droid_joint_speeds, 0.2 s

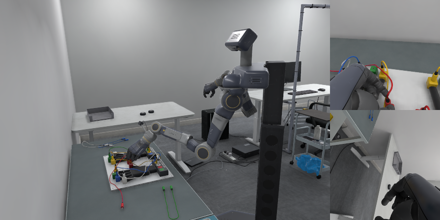R joints 103 48 -47 136 55 -98 -36, 321 -446 1072, 20 -61 -77, 95 31 0, 11, tips 15 28 124, 15 65 125, 6 44 74, -10 40 66, -21 39 60. L joints 14 28 -22 77 -23 -69 92, 635 268 842, 49 -17 -86, -33 -94 0, 7, tips 15 -31 124, 15 -62 125, 6 -43 75, -10 -41 65, -22 -40 58. Torso joints 579. Base. Camera -33 1383 1451, 36 -90 -25, -93 -36 -4

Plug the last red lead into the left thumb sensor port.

[0.00, 0.00, 0.00, 0.00, 0.00, 0.00, 0.00, 0.88, 0.000, 0.000, 0.000, 0.000, 0.000, 0.000, 0.000, 0.000, 0.000, 0.000, 0.000, 0.000, 0.000, 0.000, 0.000, 0.01, -0.01, 0.00, 0.01, 0.00, 0.00, -0.01, 0.94, 0.000, -0.008, 0.000, 0.000, 0.008, 0.000, 0.000, 0.000, 0.000, 0.000, 0.000, 0.000, 0.003, 0.006, 0.007, 0.000, 0.000, 0.000, 0.00]
